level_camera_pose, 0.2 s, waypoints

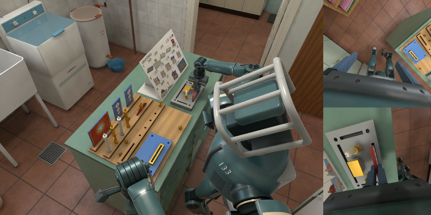R 214 1027 1058, 0 100 0, 89 0 -46, 7. L -72 707 243, 0 100 0, -5 0 100, 110. Base. Camera 1108, -1 75 66, 100 1 0
R553757515500600500589500454007 L482677311500600500495500600110 B500500500

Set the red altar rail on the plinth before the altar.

R554758515500600500589500454000
